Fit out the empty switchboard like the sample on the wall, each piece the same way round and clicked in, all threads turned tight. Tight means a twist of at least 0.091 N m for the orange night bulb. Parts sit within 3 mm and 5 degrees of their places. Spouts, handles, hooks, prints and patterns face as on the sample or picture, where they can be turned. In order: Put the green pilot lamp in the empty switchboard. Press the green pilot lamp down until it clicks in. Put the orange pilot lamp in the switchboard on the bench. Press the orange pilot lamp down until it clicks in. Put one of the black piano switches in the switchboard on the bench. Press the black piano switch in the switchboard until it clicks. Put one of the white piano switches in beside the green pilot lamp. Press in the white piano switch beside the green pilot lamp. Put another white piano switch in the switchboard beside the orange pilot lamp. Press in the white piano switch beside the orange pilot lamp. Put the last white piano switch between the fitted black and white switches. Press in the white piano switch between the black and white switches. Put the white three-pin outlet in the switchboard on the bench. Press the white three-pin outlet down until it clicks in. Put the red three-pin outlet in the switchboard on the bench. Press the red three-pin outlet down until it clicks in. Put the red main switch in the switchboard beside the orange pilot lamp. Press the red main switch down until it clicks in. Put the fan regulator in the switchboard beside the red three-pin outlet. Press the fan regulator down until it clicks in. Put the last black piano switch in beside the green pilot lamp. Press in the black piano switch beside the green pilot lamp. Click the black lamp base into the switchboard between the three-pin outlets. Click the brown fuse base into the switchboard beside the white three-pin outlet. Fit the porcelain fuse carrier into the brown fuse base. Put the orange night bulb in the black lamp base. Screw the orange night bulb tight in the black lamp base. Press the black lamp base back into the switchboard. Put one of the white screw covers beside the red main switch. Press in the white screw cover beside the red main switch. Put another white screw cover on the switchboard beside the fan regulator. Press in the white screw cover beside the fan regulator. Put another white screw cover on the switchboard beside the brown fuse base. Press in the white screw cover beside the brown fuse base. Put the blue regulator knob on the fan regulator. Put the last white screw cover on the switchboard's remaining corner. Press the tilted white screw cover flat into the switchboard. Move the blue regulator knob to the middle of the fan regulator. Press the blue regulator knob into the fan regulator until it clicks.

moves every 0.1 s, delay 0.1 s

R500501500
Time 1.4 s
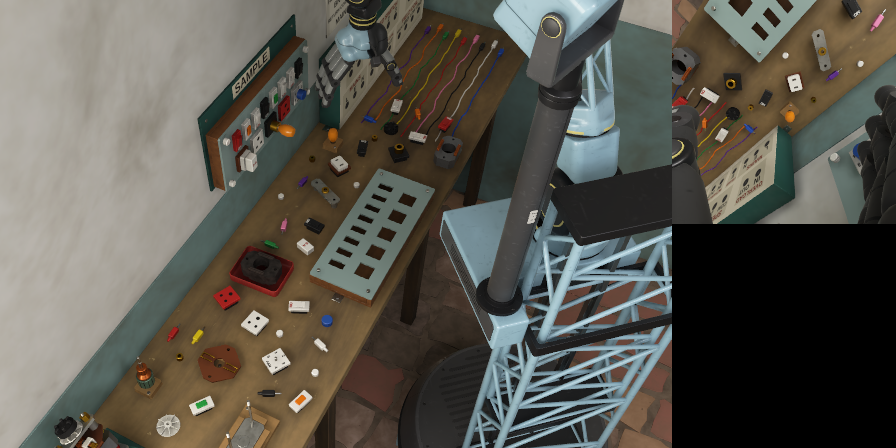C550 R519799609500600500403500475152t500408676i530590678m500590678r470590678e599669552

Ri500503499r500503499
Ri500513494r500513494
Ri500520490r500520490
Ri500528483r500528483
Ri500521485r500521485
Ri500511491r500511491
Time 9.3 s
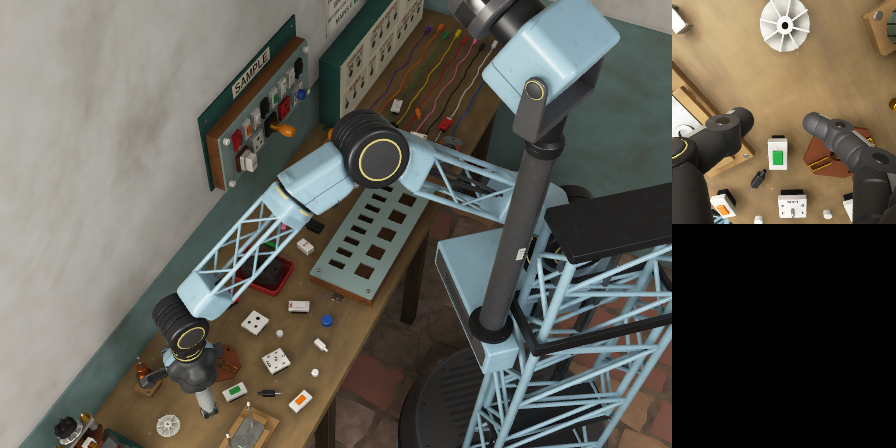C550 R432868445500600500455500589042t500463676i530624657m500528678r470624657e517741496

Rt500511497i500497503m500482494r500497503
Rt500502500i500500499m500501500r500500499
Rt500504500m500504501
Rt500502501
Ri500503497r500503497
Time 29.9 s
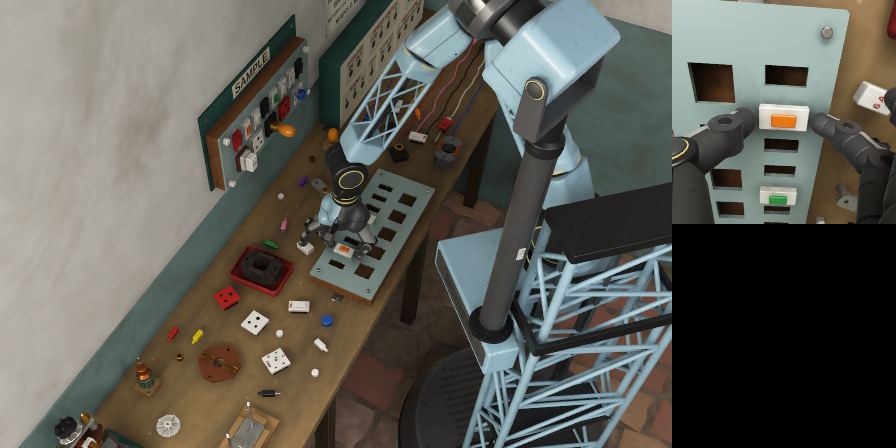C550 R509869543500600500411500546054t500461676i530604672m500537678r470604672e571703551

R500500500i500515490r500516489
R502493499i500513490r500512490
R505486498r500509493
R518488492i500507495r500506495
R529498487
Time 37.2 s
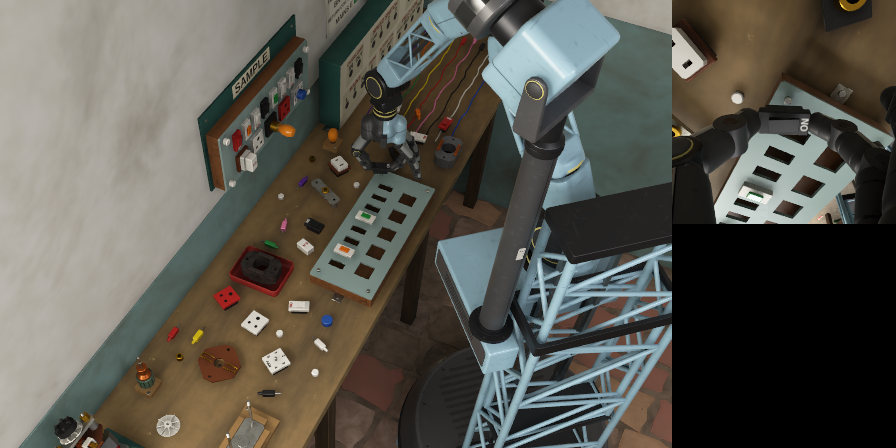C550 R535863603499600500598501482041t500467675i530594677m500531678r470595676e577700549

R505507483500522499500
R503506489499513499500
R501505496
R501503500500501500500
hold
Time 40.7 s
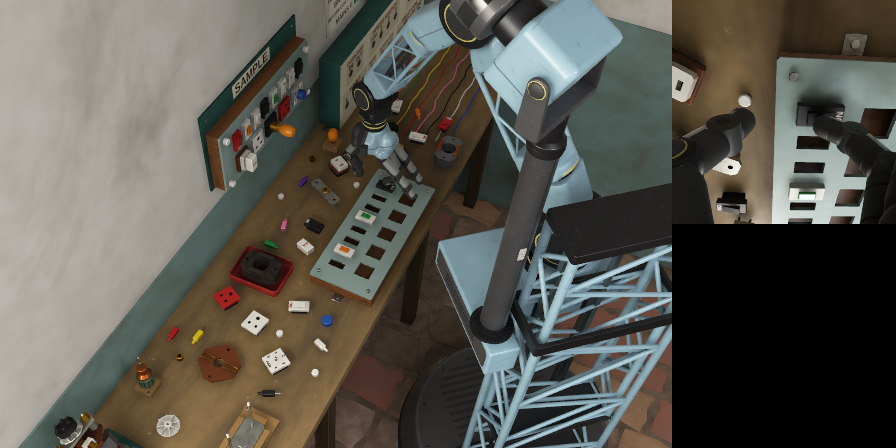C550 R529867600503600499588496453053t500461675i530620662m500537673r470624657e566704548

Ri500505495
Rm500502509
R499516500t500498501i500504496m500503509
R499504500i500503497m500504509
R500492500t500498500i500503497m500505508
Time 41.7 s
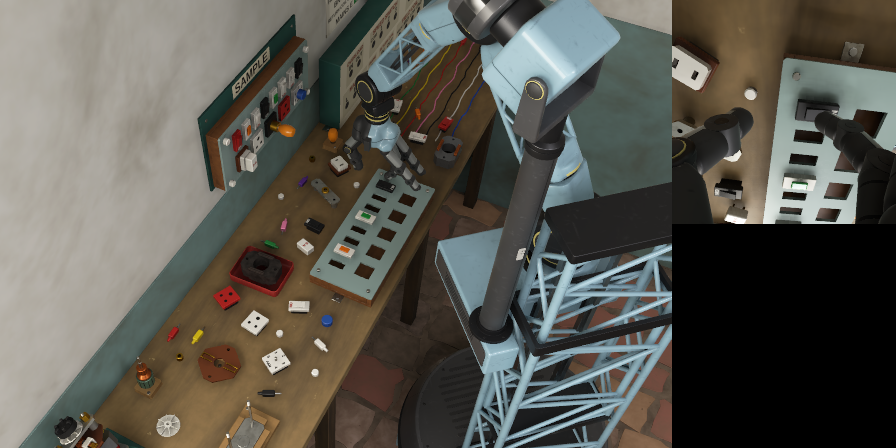C550 R530861602500600500595500468057t500459676i530617663m500539679r470625657e574701548

R512501517500467500500m500500499
R513501518500464500500i500508493
R513501518500464501500i500503497
R513501518500464501500
R513501518500464500500
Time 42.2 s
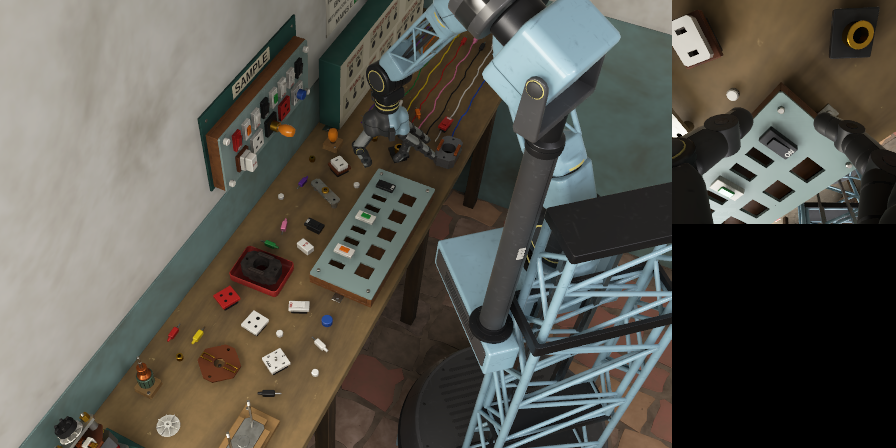C550 R537861612500600500594500534057t500459676i530625657m500539678r470625657e582701557

R513501519500464500500
R513501519500464500500
R513501519500464500500e521503517
R513501518500464500500e522503517
R513502518500464500500
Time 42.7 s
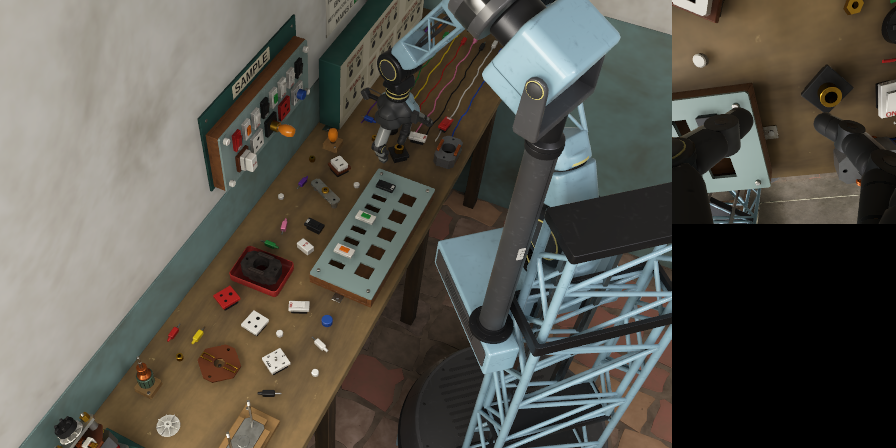C550 R544861622500600500550500586057t500459676i530625657m500539678r470625657e592703567

R512501518500463500500
R512501518500463501500
R513501518500464501500
R514501518500464500500
R513501519500464500500
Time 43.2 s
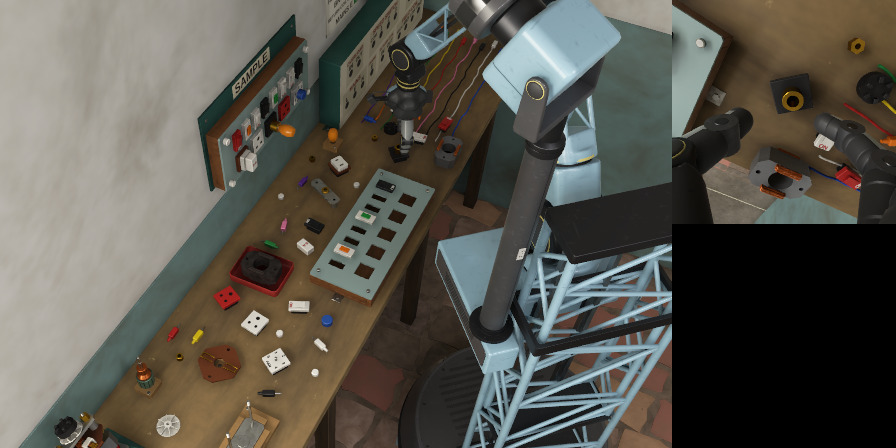C550 R551861631500600500482500598057t500459676i530625657m500539678r470625657e603706575

R513501519500464500500e524507516
R513502518500464500500e525507516
R513501518501464500500e524507514
R512502518500465500500e523509514
R512508517500467500500
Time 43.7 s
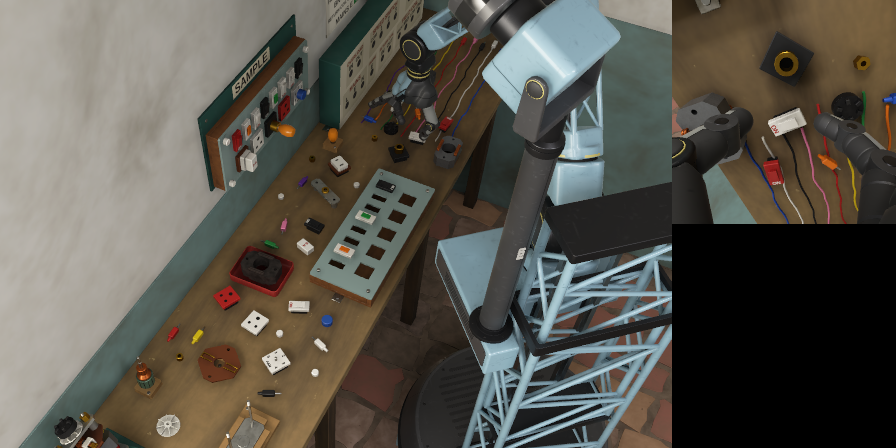C550 R559861641500600500424500565057t500459676i530625657m500539678r470625657e616711584

R511514516500470500500
R508515511500478500500
R505513506500487500500
R502507503501494500500
R500503501
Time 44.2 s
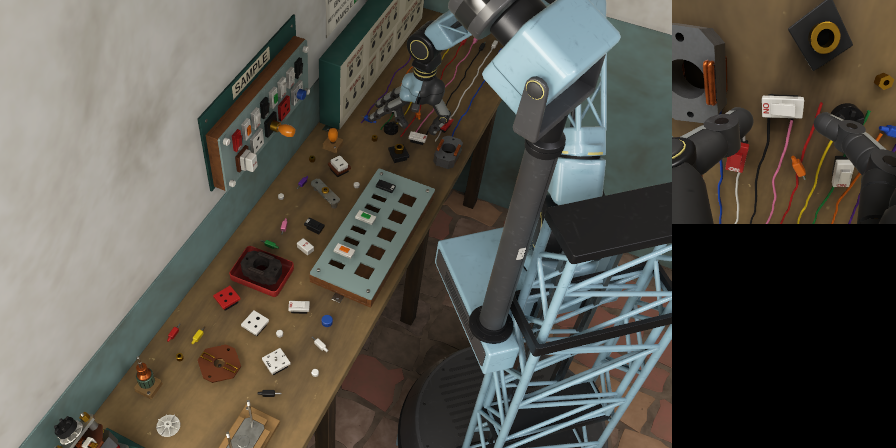C550 R563867647500600500406500533057t500459676i530625657m500539678r470625657e622717591

R499501500500500500500
hold
hold
R501510500
R501520501
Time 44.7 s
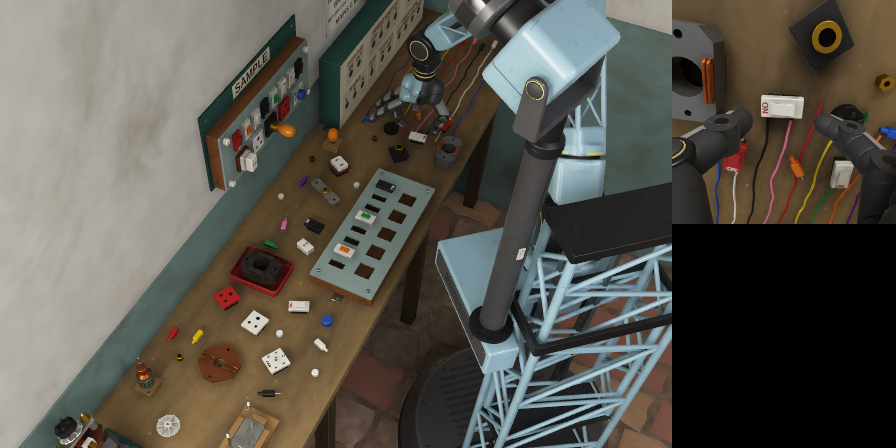C550 R562869647500600500406500533057t500459676i530625657m500539678r470625657e621717592

R501522502
R500517501
R500510500
R500504500
hold
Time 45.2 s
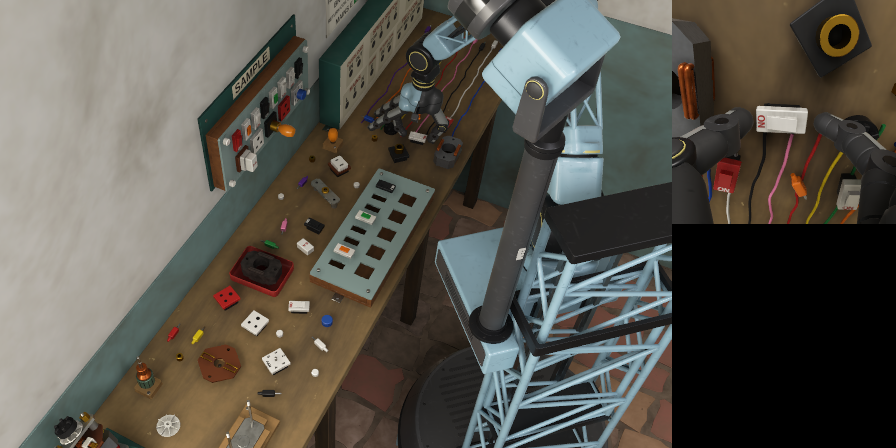C550 R563876647500600500406500533057t500459676i530625657m500539678r470625657e619721596

hold
Rt500501500m500498500
Rt500505500m500494500
Rt500508500m500491500
Rt500511500m500489500
Rt500505500m500494500
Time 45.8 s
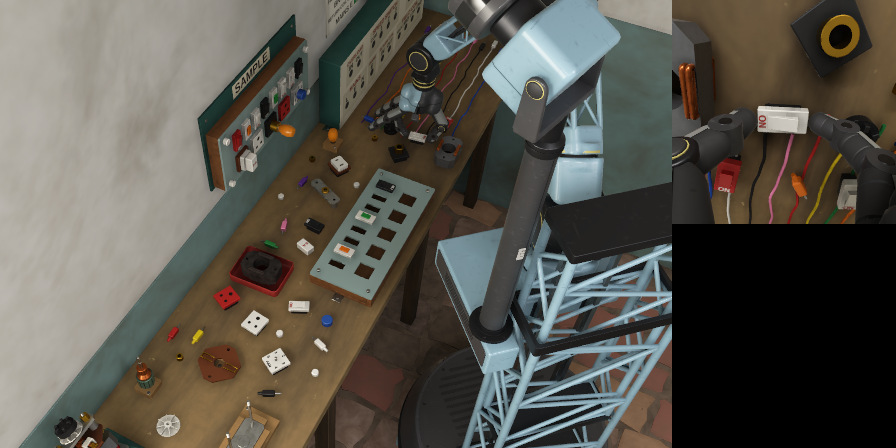C550 R563876647500600500406500533045t500464676i530625657m500532679r470625657e619721595

Rt500503499i500499501m500493498r500499501
Rt500512496i500494505m500478492r500495505
Rt500521493i500493506m500466486r500493506
R500500499t500524492i500492506m500464485r500492506
R499492498t500525492i500492506r500491507
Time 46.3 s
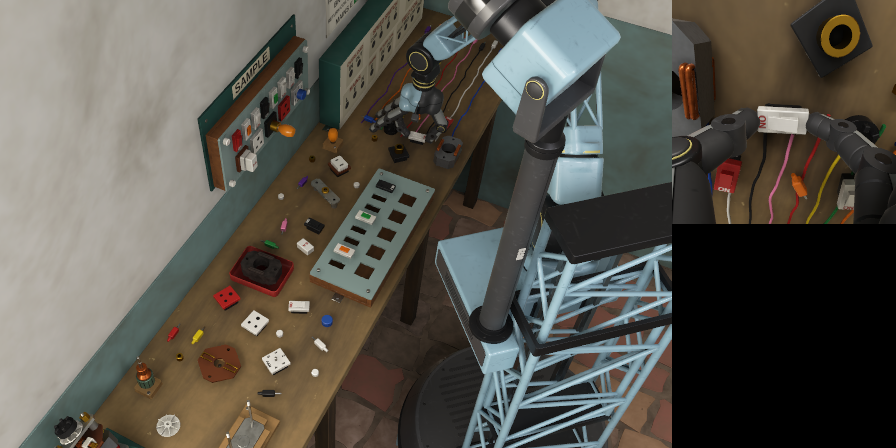C550 R563876647500600500406500533042t500465675i530618662m500530678r470616665e619721595

R498482495i500492506m500464486r500494504
R493471484500501500500i500492505r500497502
R486466471500502500500i500492505
R480474458500503500500i500492505r500502499e494474470
R476486449500503500500i500492505
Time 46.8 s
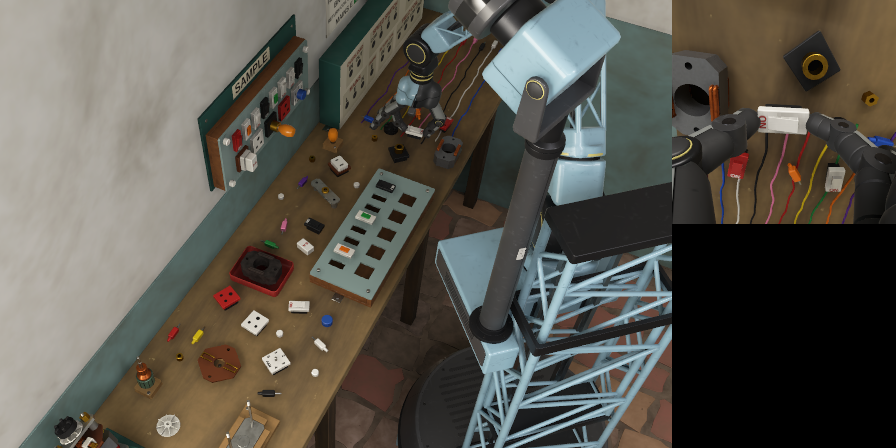C550 R557862635500600501407500536041t500466675i530606670m500530678r470606672e618710583

R475496446499503500500i500492505
R473500444499503500500i500493504
R473501445499503500500
R473501445499504500500
R474501444499504500500
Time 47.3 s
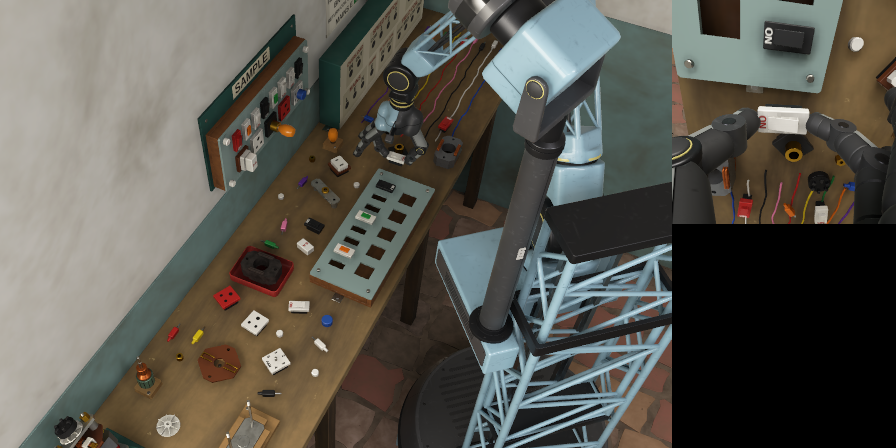C550 R542860605500600500409500542041t500466675i530597676m500530678r470608670e606702571

R475502445500503500500
R476507448500503500500
R478511454499503501500
R484513467e485503497
R491511480499501500500e490504501
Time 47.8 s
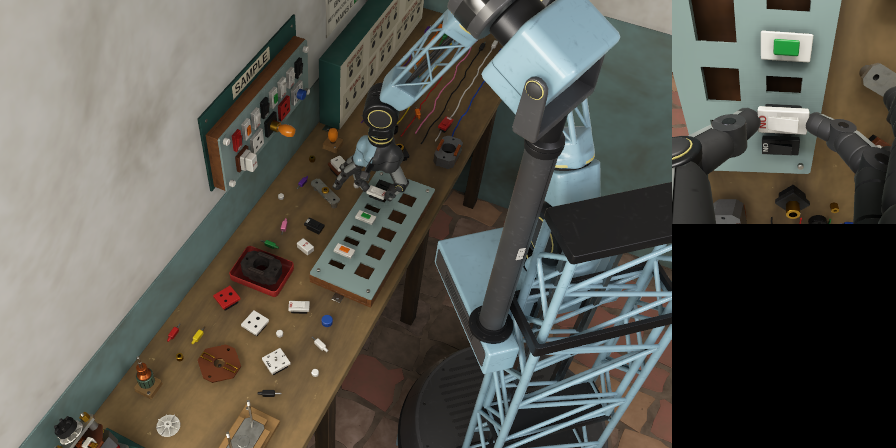C550 R529864580500600501412500547041t500466675i530597676m500530678r470608670e593700562

R496507491
hold
hold
hold
R500503501
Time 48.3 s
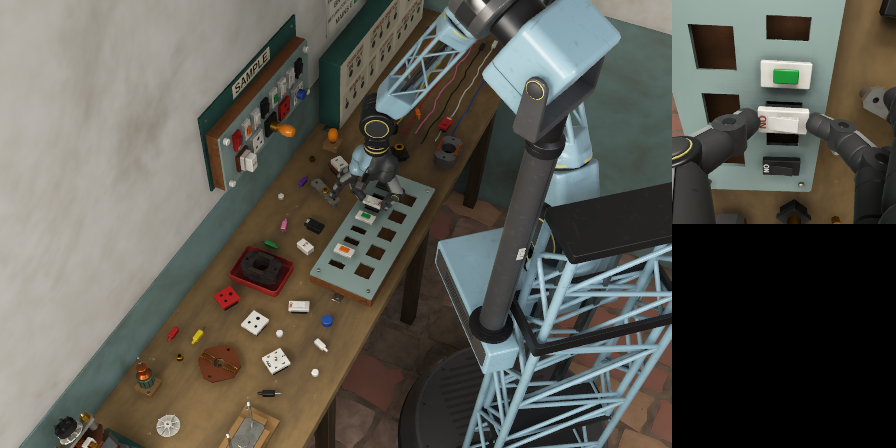C550 R528865578500600500412500547041t500466675i530597676m500530678r470608670e591701563

R500506502500499501500
R500509502
R501510500
R500507500
R500503500
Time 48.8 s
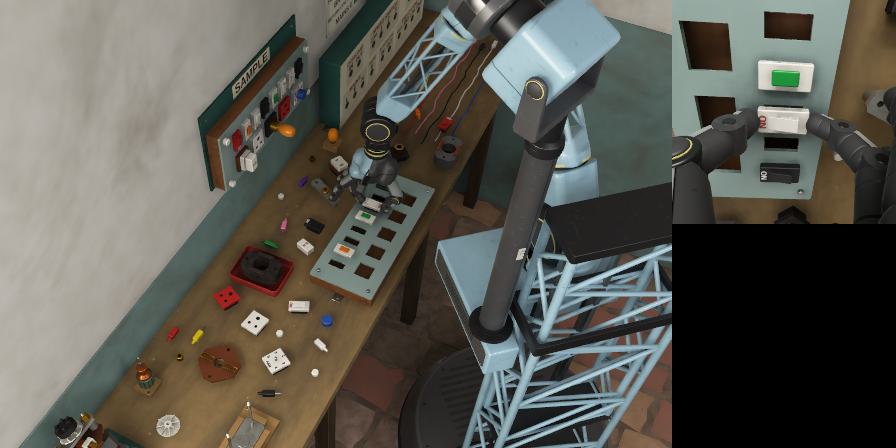C550 R528869578499600500411500547041t500466675i530597676m500530678r470608670e589703565

hold
hold
Rt500518495m500472491
Rt500506499m500490498
Rt500499500m500500501
Rm500500499
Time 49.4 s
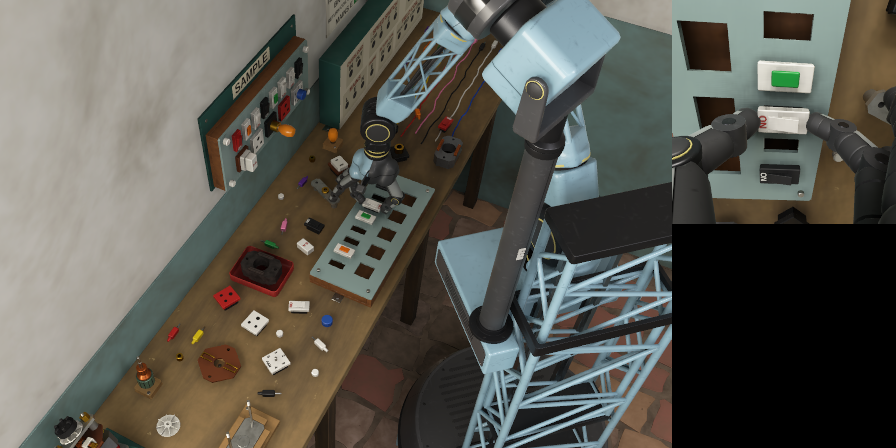C550 R528869578499600500411499547043t500465676i530597676m500531678r470608670e589703565

Rt500499500m500500499
Rm500500499
Rt500497500m500502500
Rt500495500m500504500
hold
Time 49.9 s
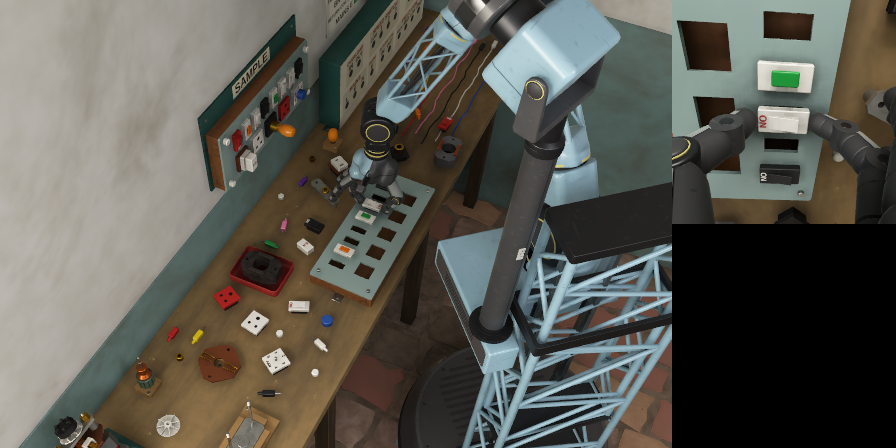C550 R528869578499600500411499547048t500462676i530597676m500534678r470608670e589703565

Rt500498500i500511494m500503500r500507495
R500499500t500501500i500516490m500502500r500511491
R502492500t500501500i500516490r500511491
R506486498i500515489r500509492
R519489491i500513490
